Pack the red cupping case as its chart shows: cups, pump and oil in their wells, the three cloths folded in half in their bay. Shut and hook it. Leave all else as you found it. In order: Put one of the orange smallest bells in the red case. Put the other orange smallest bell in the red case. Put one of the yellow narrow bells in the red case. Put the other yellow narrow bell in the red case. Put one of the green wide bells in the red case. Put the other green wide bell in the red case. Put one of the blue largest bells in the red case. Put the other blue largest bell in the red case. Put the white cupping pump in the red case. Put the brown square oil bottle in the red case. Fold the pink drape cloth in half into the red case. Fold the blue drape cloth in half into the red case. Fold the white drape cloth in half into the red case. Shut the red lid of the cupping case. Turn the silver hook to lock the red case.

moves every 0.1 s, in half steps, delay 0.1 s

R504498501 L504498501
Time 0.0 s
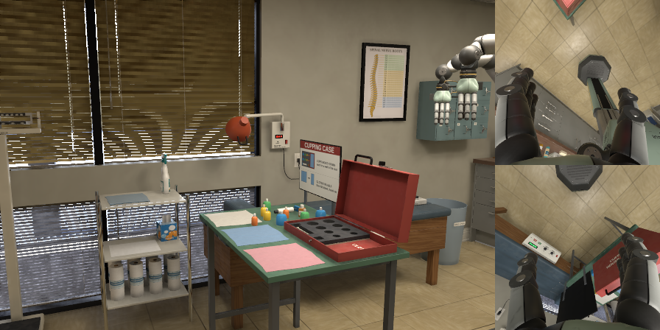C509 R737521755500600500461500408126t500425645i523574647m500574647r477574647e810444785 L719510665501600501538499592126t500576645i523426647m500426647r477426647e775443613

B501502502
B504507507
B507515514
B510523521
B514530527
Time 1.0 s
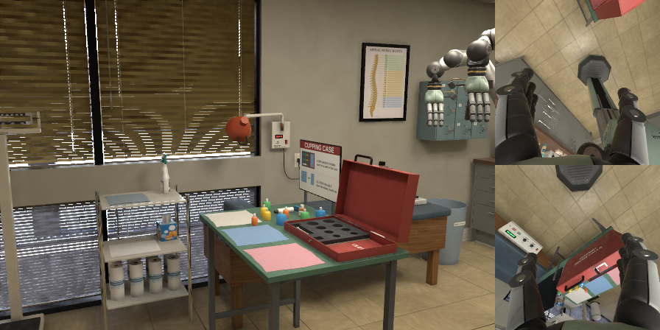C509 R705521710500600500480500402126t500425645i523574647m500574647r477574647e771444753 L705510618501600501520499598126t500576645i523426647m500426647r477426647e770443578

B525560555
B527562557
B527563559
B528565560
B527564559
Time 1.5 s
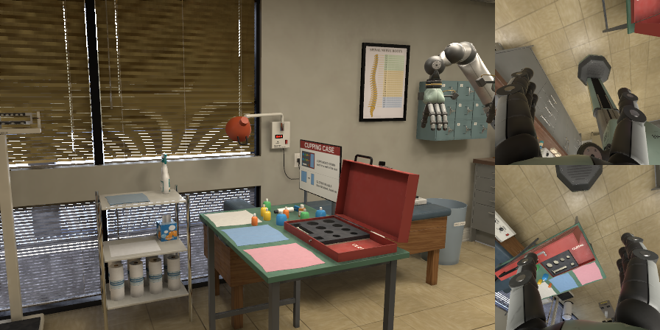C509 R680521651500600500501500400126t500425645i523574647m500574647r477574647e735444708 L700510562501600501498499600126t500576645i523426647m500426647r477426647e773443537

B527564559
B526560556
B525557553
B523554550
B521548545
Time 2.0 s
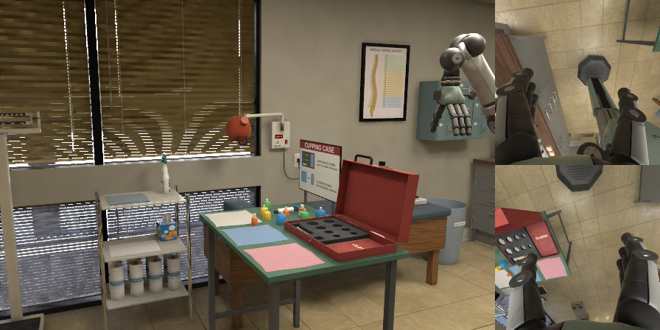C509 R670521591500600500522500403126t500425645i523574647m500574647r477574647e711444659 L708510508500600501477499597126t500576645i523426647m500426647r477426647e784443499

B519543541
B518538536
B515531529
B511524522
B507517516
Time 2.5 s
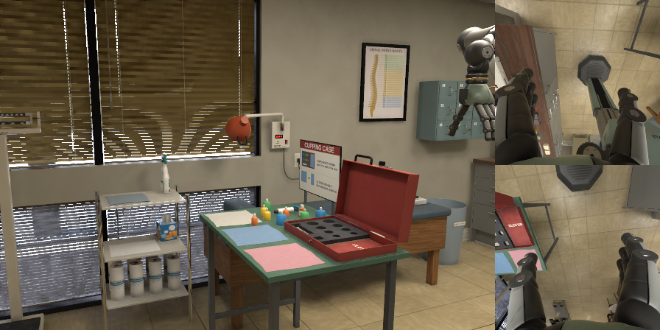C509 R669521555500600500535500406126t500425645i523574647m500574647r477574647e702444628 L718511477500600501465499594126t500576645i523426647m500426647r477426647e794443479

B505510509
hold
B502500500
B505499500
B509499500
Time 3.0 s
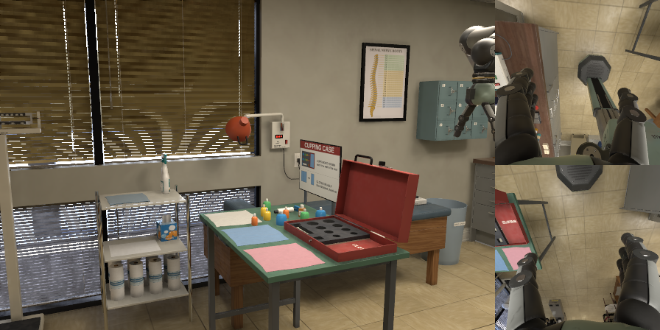C509 R669520552500600500536500407126t500425645i523574647m500574647r477574647e700444623 L719510475500600501463499593126t500576645i523426647m500426647r477426647e795443476

B513500500
B516501500
B519500500
B522500500
B525500500
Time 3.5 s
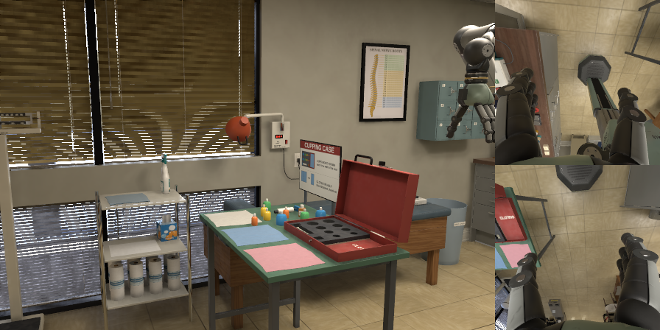C509 R660521547500600500536500407126t500425645i523574647m500574647r477574647e691444619 L710510470500600501463499593126t500576645i523426647m500426647r477426647e786443472

B528500499
B532500500
B534500500
B536500500
B539500500
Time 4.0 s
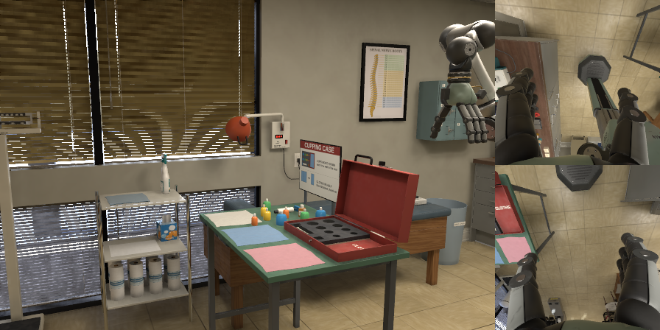C509 R643521541500600500536500407126t500425645i523574647m500574647r477574647e675444613 L693510464500600501463499593126t500576645i523426647m500426647r477426647e769443466

B542500500
L501498504 B544500500
B547500500
B549500500
B551500500
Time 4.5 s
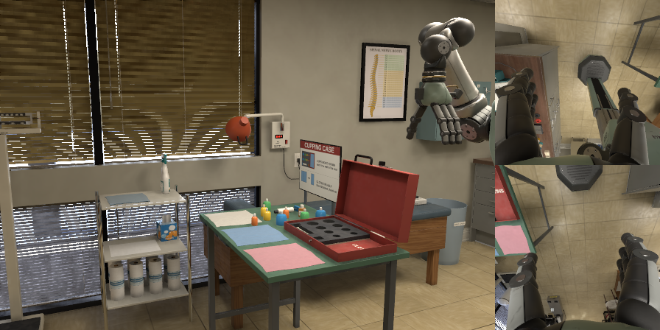C509 R620521532500600500536500407126t500425645i523574647m500574647r477574647e652444604 L670510455500600501463499593126t500576645i523426647m500426647r477426647e746443457

R500500502 B552500500
B554500500
B555500500
B557500500
B558500500
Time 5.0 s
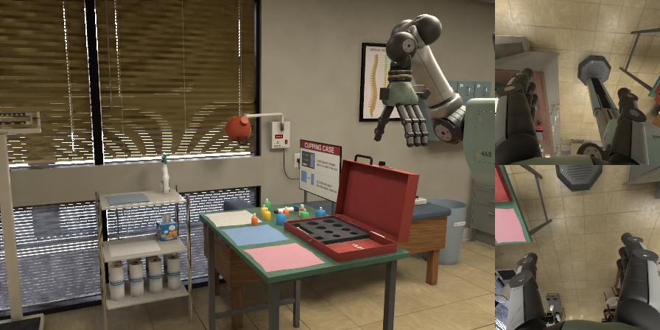C509 R596521522500600500536500407126t500425645i523574647m500574647r477574647e630444595 L646510445500600501463499593126t500576645i523426647m500426647r477426647e725443448

B559500500
B560500499
B560500500
B559500500
B560500500
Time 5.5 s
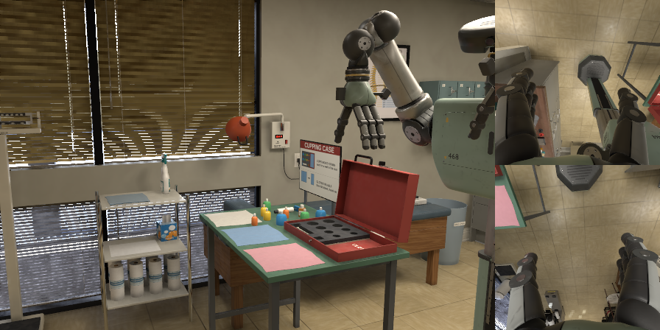C509 R561521508500600500536500407126t500425645i523574647m500574647r477574647e593444581 L611510432500600501463499593126t500576645i523426647m500426647r477426647e688443434

B560500500
B559500500
B559500500
B560500500
B558500500
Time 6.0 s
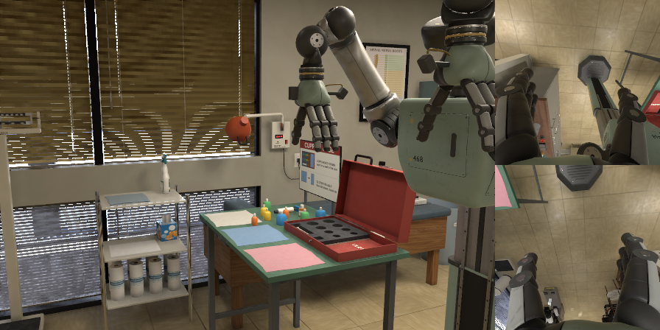C509 R531521496500600500536500407126t500425645i523574647m500574647r477574647e562444568 L581510420500600501463499593126t500576645i523426647m500426647r477426647e657443421

B557500500
B557500500
B555499500
B553499500
B552500500
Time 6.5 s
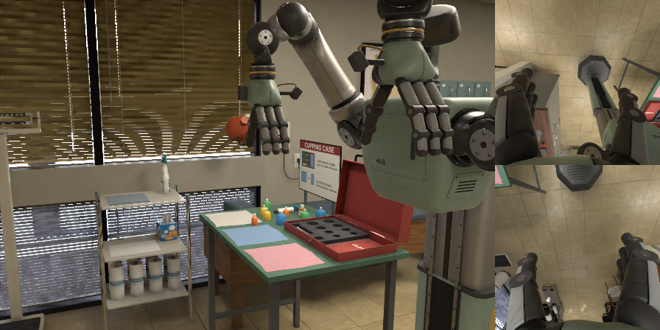C509 R502521485500600500536500407126t500425645i523574647m500574647r477574647e534444558 L552510408500600501463499593126t500576645i523426647m500426647r477426647e628443410

B551501499
B550500499
B546500500
B544500501
B541500500
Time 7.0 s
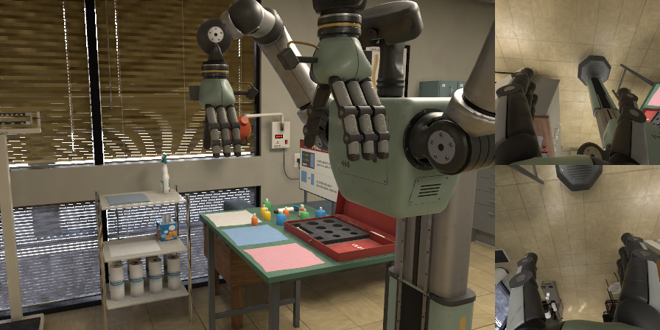C509 R477521475500600500536500407126t500425645i523574647m500574647r477574647e509444548 L527510398500600501463499593126t500576645i523426647m500426647r477426647e604443401

B540500500
B538500500
B535500500
B531500500
B528500500
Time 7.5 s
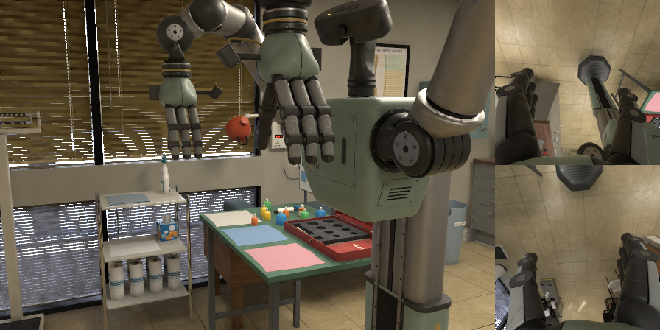C509 R459521468500600500536500407126t500425645i523574647m500574647r477574647e491444541 L508510391500600501463499593126t500576645i523426647m500426647r477426647e585443393

B526500500
B523500500
B519500500
B516500500
B513500500
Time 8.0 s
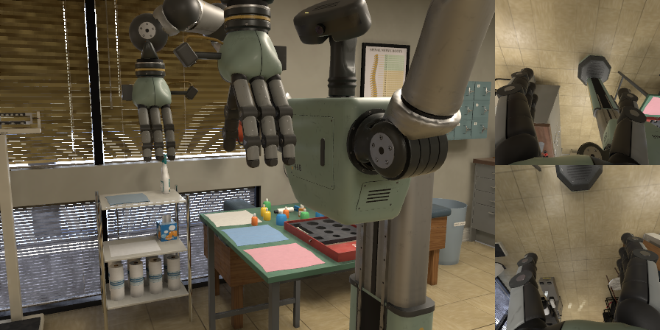C509 R449521464500600500536500407126t500425645i523574647m500574647r477574647e481444537 L498510387500600501463499593126t500576645i523426647m500426647r477426647e576443390

B509500500
B506500500
hold
hold
hold
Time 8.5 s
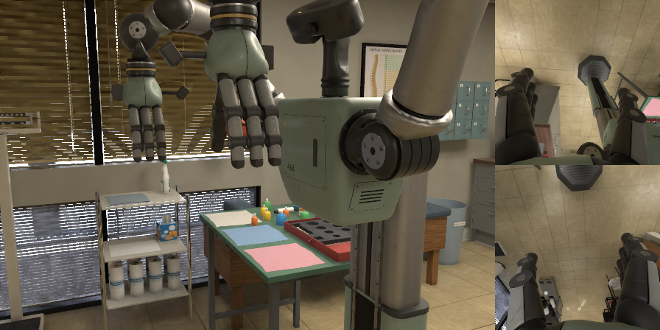C509 R445521463500600500536500407126t500425645i523574647m500574647r477574647e477444535 L495510386500600501463499593126t500576645i523426647m500426647r477426647e572443388

B501500499
B503500496
B507500492
B511500487
B516500482
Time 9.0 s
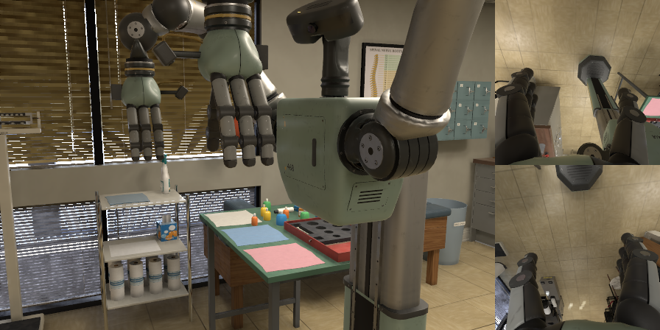C509 R443521464500600500534500406126t500425645i523574647m500574647r477574647e476444536 L492510387500600501465499594126t500576645i523426647m500426647r477426647e568443387

B520500477
B524499472
B527499467
B530499463
B534499458
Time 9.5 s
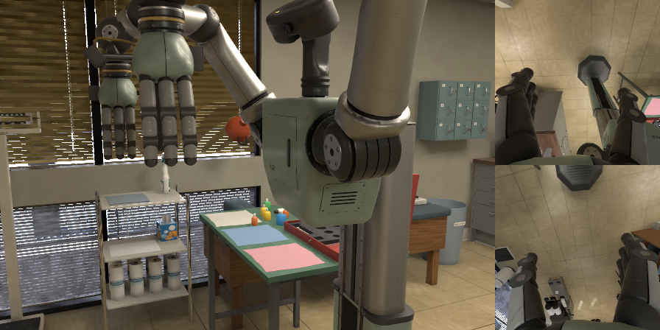C509 R426521474500600500523500403126t500425645i523574647m500574647r477574647e467444542 L465510391500600501476499597126t500576645i523426647m500426647r477426647e541443383

B538498455
B541498451
B544498447
B547498444
B549497441
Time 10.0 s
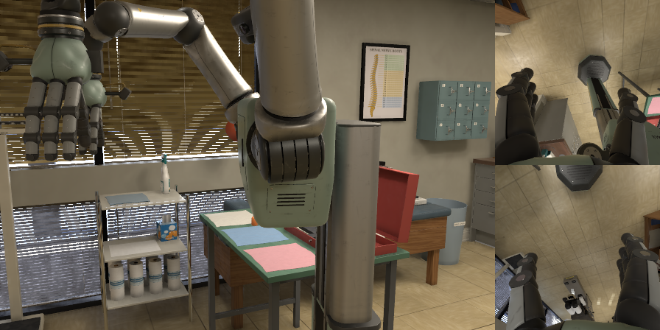C509 R403521494500600500504500400126t500425645i523574647m500574647r477574647e456444553 L425510405500600501495499600126t500576645i523426647m500426647r477426647e498443383

B552497438
B553497437
B555497434
B556496432
B557496432
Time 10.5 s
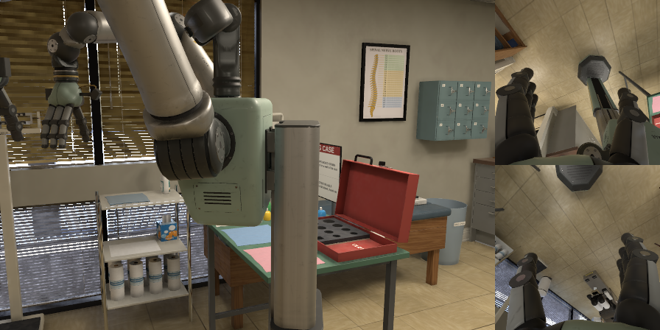C509 R378521527500600500479500402126t500425645i523574647m500574647r477574647e444444570 L378510435501600501520499598126t500576645i523426647m500426647r477426647e443443395

B558496430
B559496428
B559496429
B560496428
B559497429
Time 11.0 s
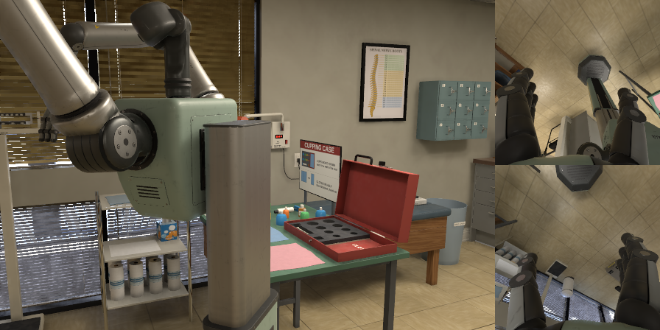C509 R363521563500600500456500410126t500425645i523574647m500574647r477574647e438444587 L341510474501600501543499590126t500576645i523426647m500426647r477426647e399443417

B559497429
B558496430
B557496431
B556497433
B553497436
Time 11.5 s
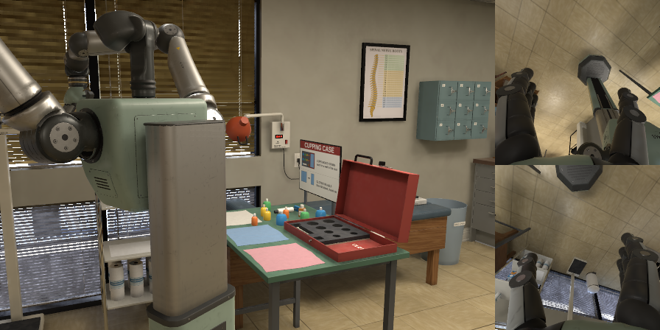C509 R357521611500600500432500427126t500425645i523574647m500574647r477574647e436444614 L310510532501600500568499574126t500576645i523426647m500426647r477426647e345443464

B552497438
B550497440
B547497444
B544498447
B541498450
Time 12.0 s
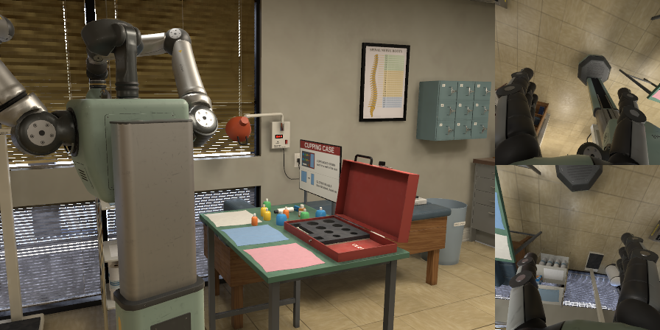C509 R362521647500600500417500444126t500425645i523574647m500574647r477574647e440444632 L298510581501600500582499557126t500576645i523426647m500426647r477426647e318443507

B538498454
B535499458
B532499462
B528499465
B524499471
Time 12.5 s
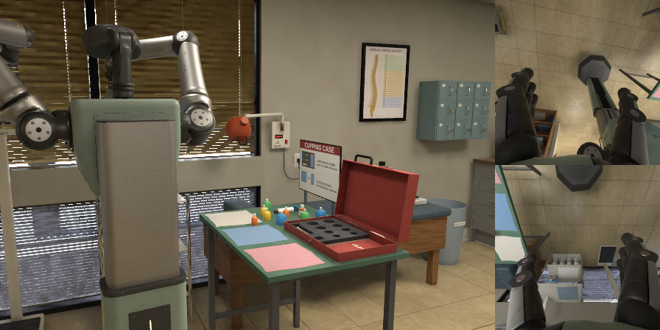C509 R370521669500600500410500456126t500425645i523574647m500574647r477574647e444444642 L297510613501600500590499544126t500576645i523426647m500426647r477426647e306443534

B521500475
B517500480
B512500485
B508500490
hold
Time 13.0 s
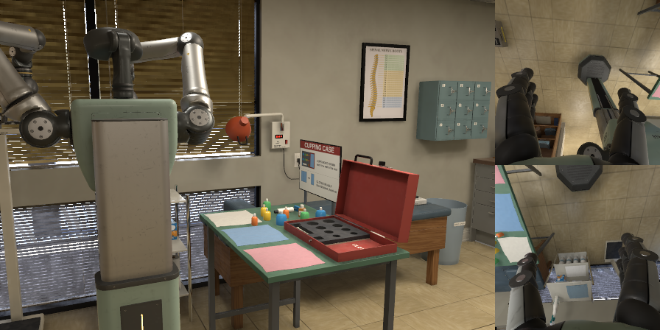C509 R375521681500600500407500464126t500425645i523574647m500574647r477574647e448444649 L298510631501600500593499537126t500576645i523426647m500426647r477426647e300443554

B502500497
B503502493
B506504487
B510506480
B514508473
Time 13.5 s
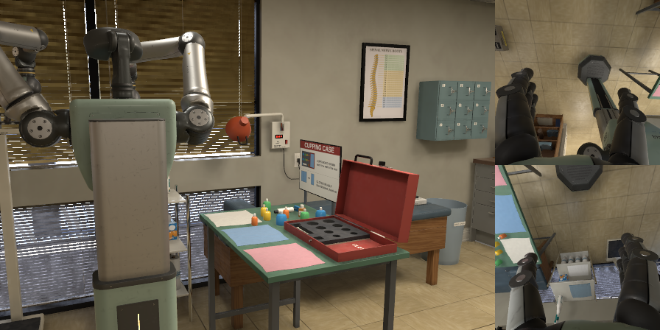C509 R378521683500600500405500468126t500425645i523574647m500574647r477574647e448444650 L299510637501600500594499533126t500576645i523426647m500426647r477426647e298443561

B517510467
B520511460
B523512455
B525514450
B527515445
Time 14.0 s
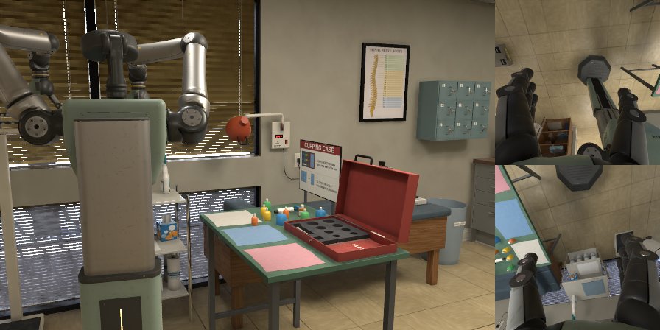C509 R386521695500600500402500481126t500425645i523574647m500574647r477574647e451444651 L301510659501600500598499520126t500576645i523426647m500426647r477426647e291443581

B531516438
B534518434
B535519430
B537519426
B538519425
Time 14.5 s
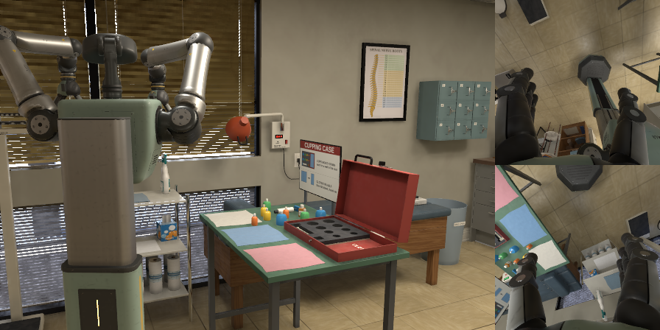C509 R404521710500600500400500506126t500425645i523574647m500574647r477574647e456444652 L314510697501600500600499495126t500576645i523426647m500426647r477426647e284443622

B540520422
B541521419
B541521418
B542521418
B543522416
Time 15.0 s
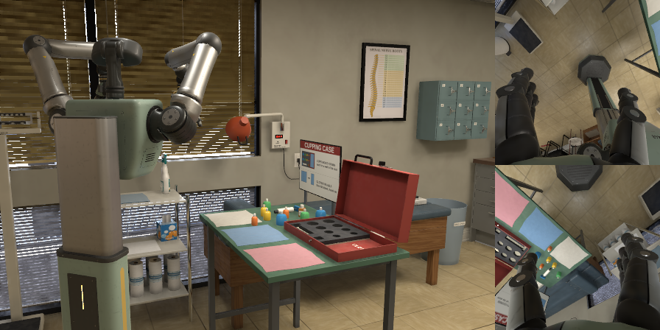C509 R432521722500600500407500536126t500425645i523574647m500574647r477574647e464444651 L341510737501600499594499465126t500576645i523426647m500426647r477426647e290443674

B542522417
B542521418
B541521419
B540520421
B538520424
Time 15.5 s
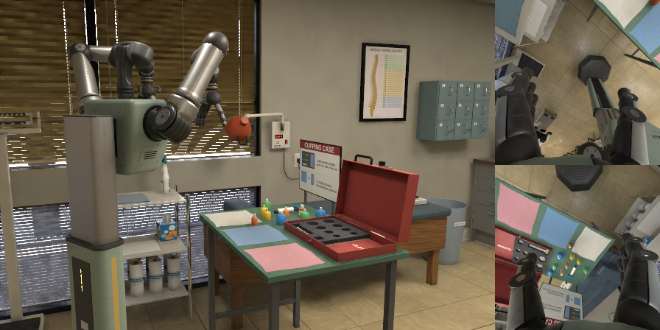C509 R466521726500600500425500566126t500425645i523574647m500574647r477574647e472444647 L386510771500600499576499435126t500576645i523426647m500426647r477426647e319443733

B537519426
B535518430
B533518434
B532517437
B529515443
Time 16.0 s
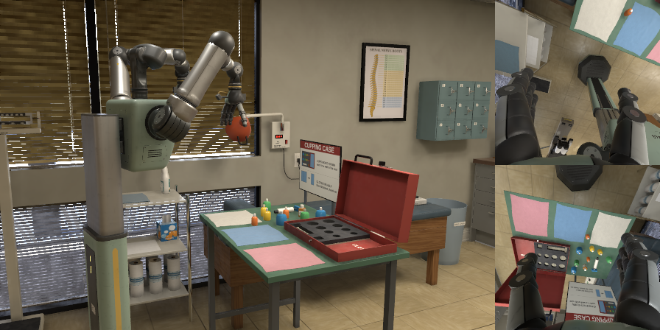C509 R491521720500600500445500583126t500425645i523574647m500574647r477574647e476444642 L425510784500600499556499417126t500576645i523426647m500426647r477426647e351443765

B527514447
B523513454
B520512459
B517510465
B514508471
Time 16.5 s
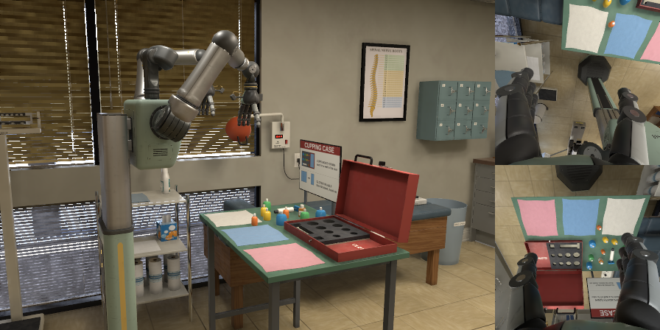C509 R505521714500600500459500591126t500425645i523574647m500574647r477574647e478444640 L451510787500600499542499409126t500576645i523426647m500426647r477426647e373443780

B511506477
B508504484
B505503491
hold
hold
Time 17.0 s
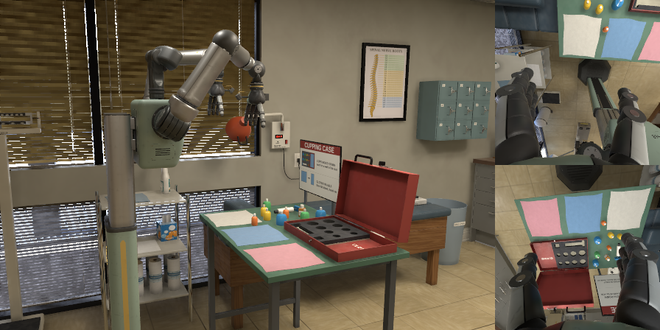C509 R511521710500600500465500594126t500425645i523574647m500574647r477574647e479444638 L462510787500600499536499407126t500576645i523426647m500426647r477426647e385443786

hold
hold
hold
hold
hold
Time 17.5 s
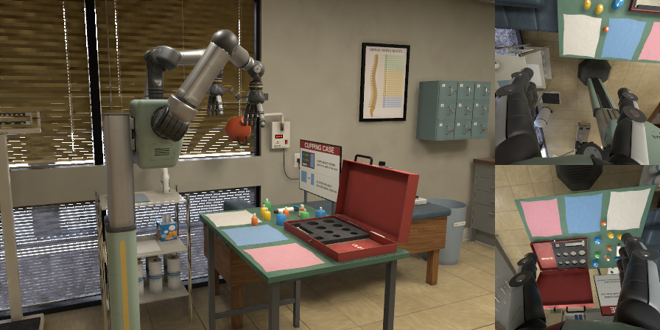C509 R510521710500600500464500593126t500425645i523574647m500574647r477574647e479444638 L461510787500600499536499407126t500576645i523426647m500426647r477426647e385443786

R497498497 L496496499500498500500
L492494502500494498500
L489494506499490496500
L486494513497488495500
L486494519496484493500
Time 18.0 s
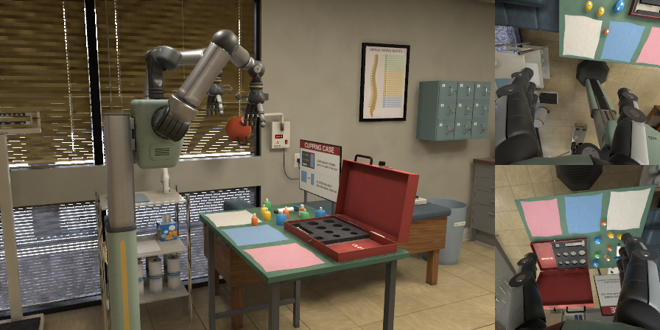C509 R510521710500600500465500593126t500425645i523574647m500574647r477574647e479444638 L460509790503600498542497409126t500576645i523426647m500426647r477426647e382444788

L483492524494478491500e470512513
L479492527492474490500e462514512
L477492527492472490500e459520517
L474494530492468490500e458526523
L472498533489466488500e455532526
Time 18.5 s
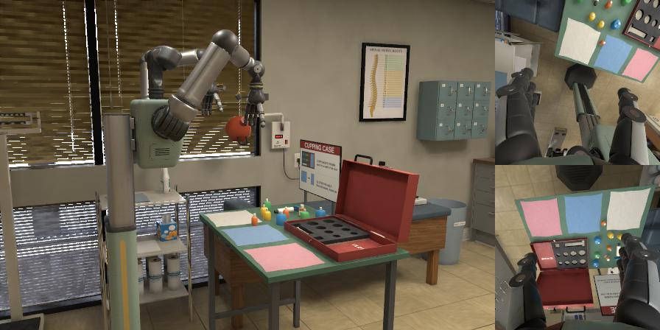C509 R510521710500600500465500593126t500425645i523574647m500574647r477574647e479444638 L455508797512599492560487421126t500576645i523426647m500426647r477426647e373448791

L472502533485464487500e451540527
L472506531481462488500e453546529
L474510530479460488500e453552531
L477516527477460489500e456558532
L481522525473460489500e458566534
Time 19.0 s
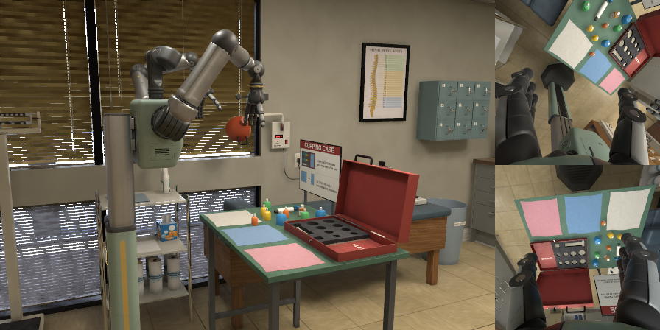C509 R510521710500600500464500593126t500425645i523574647m500574647r477574647e479444638 L448510807528594482581467452126t500576645i523426647m500426647r477426647e359460799

L486526519469460490500e465572536
L495530513468462493500e472578539
L503534505466466493500e481580537
L512536497462468496500
L522536487461470498500
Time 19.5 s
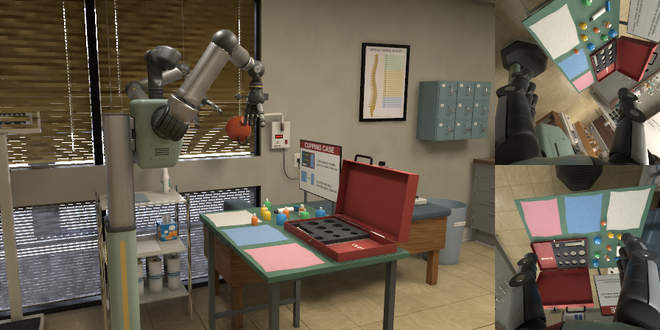C509 R510521710500600500464500593126t500425645i523574647m500574647r477574647e479444638 L448519811545582465588452501126t500576645i523426647m500426647r477426647e349486811

L532536477462474502500
L542534466460478505500
L550530456460482506500e542578534
L556524449461484510500e559576534
L561522442463486516500e570566530
